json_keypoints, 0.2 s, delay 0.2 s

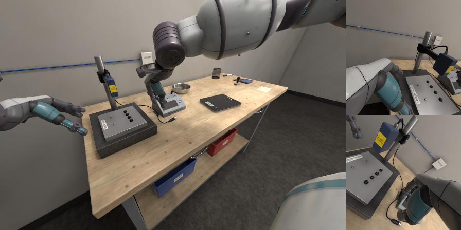R 660 -277 120, -1 -19 -98, 100 0 -1, 34, tips 21 31 153, 30 85 154, 6 85 155. L 701 19 122, 1 -67 -74, -100 -1 -1, 119, tips 21 14 152, 30 -130 154, 6 -130 154. Camera 246 -52 359, 67 -49 -55, -59 -81 0
{"right": {"points": [661.0, -254.1, 237.4, 633.0, -277.3, 119.9, 687.3, -277.1, 119.5], "thumb": [21.1, 30.6, 153.1], "index": [29.8, 85.4, 154.4], "middle": [5.7, 85.2, 154.8]}, "left": {"points": [700.0, 99.2, 210.8, 631.7, 18.5, 121.0, 770.7, 19.4, 122.1], "thumb": [21.5, 13.6, 151.9], "index": [29.9, -129.6, 153.6], "middle": [5.8, -130.2, 154.5]}}

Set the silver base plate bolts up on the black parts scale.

{"right": {"points": [698.3, -243.2, 239.6, 669.9, -238.3, 120.0, 724.1, -238.1, 119.4], "thumb": [21.2, 30.1, 153.2], "index": [29.8, 85.5, 154.3], "middle": [6.0, 85.8, 154.6]}, "left": {"points": [700.6, 99.0, 210.3, 632.3, 18.4, 120.5, 771.3, 19.2, 121.6]}}
